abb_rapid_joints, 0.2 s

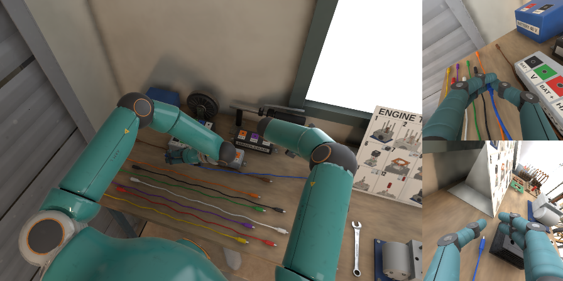R joints 124 35 -124 71 80 -98 -161, 616 -302 907, 12 -86 -49, -82 -37 44, 20, tips 0 -19 145, 12 18 147, -12 18 147. L joints 126 28 -121 90 -86 105 47, 489 206 872, 5 86 -50, 86 -30 -42, 0, tips 0 5 142, 12 -1 144, -12 -15 148. Torso joints 414. Base. Camera 5 -138 1685, 57 22 -79, 34 -94 -2
T_ROB_R: MoveAbsJ [123.6,35.4,-124.2,71.1,80.1,-97.8,-161.2], vmax, fine, tool0;
T_ROB_R: g_MoveTo 19.9;
T_ROB_R: Set_thumb [0.0,-19.2,145.2];
T_ROB_R: Set_index [11.5,17.8,146.6];
T_ROB_R: Set_middle [-11.5,17.8,146.6];
T_ROB_L: MoveAbsJ [125.6,27.7,-121.1,89.7,-86.0,104.9,47.3], vmax, fine, tool0;
T_ROB_L: g_MoveTo 0.0;
T_ROB_L: Set_thumb [0.0,4.9,142.4];
T_ROB_L: Set_index [11.5,-1.2,143.8];
T_ROB_L: Set_middle [-11.5,-15.0,147.8];
Set_torso [414.4];
Set_base [0.0,0.0,0.0];

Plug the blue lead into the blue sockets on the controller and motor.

T_ROB_R: MoveAbsJ [122.8,32.5,-122.9,71.2,80.4,-99.0,-159.1], vmax, fine, tool0;
T_ROB_R: g_MoveTo 20.1;
T_ROB_R: Set_thumb [0.0,-19.5,145.2];
T_ROB_R: Set_index [11.5,18.1,146.7];
T_ROB_R: Set_middle [-11.5,18.1,146.7];
T_ROB_L: MoveAbsJ [127.3,32.0,-121.9,94.6,-86.6,104.7,47.7], vmax, fine, tool0;
T_ROB_L: Set_thumb [0.0,-1.8,139.4];
T_ROB_L: Set_index [11.5,2.2,142.2];
T_ROB_L: Set_middle [-11.5,0.4,141.7];
